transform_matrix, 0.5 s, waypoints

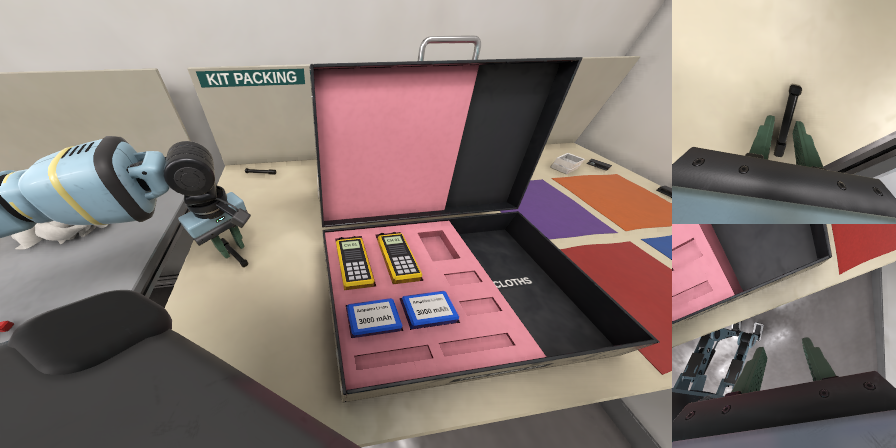R 381 -306 161, 0 0 -100, 42 -91 0, 50. L 410 394 22, 1 0 -100, -95 30 -1, 27. Base. Head 25 44. Camera 210 34 426, 65 30 -70, 42 -91 0
right matrix: 0.906 0.423 0.005 0.381 0.423 -0.906 0.000 -0.306 0.004 0.002 -1.000 0.161; gripper: 0.050
left matrix: -0.299 -0.954 0.008 0.410 -0.954 0.299 0.001 0.394 -0.003 -0.007 -1.000 0.022; gripper: 0.027
base: 0.000 0.000 0.000
head: 0.434 0.777

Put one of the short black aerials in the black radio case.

left matrix: -0.298 -0.955 0.009 0.410 -0.955 0.298 0.002 0.394 -0.004 -0.008 -1.000 0.012
